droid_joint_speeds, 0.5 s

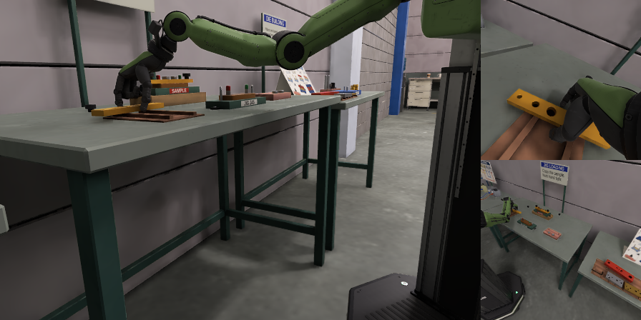R joints 52 18 54 -69 41, 735 -364 885, 19 18 -97, 68 -73 0, 34, tips 15 13 124, 15 80 125, 6 44 74, -10 40 66. Torso joints 646. Base. Camera 835 490 944, -40 -88 -24, -91 42 -2

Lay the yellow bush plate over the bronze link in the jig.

[0.00, 0.00, 0.00, 0.00, 0.00, 0.77, 0.000, 0.017, 0.000, 0.000, -0.019, 0.000, 0.000, 0.000, 0.000, 0.000, 0.000, 0.000, 0.000, 0.000, 0.000, 0.000]
